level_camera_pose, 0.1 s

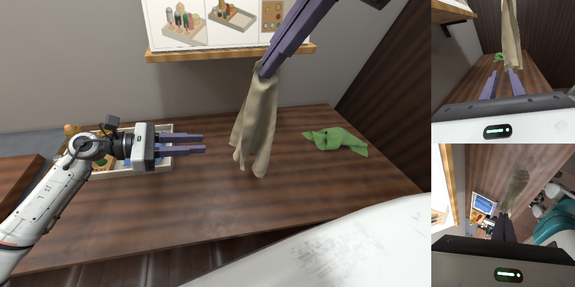R 87 116 275, -44 90 3, 38 21 -90, 2. L -45 330 290, 95 21 23, 23 0 -97, 31. Base. Head -19 49. Camera 1303, 0 75 66, 100 0 0
R522529319456590503538521410002 L489583322595521523523500403031 B500500500 E500500

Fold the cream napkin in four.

R522529319455589503532519407000 L489583323 E501500
